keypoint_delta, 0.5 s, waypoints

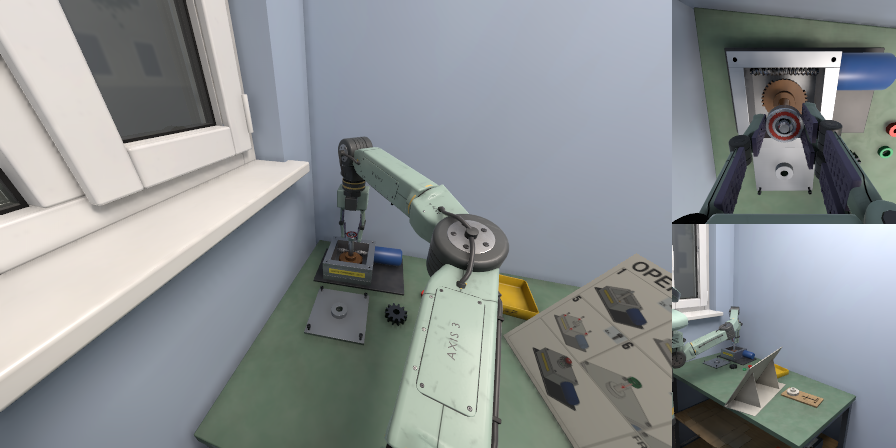R 48 389 599, 0 100 0, 98 0 -22, 38. Base. Camera 535, 0 51 86, 100 0 0

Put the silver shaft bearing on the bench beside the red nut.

R580485483540501491466500507 B500500500
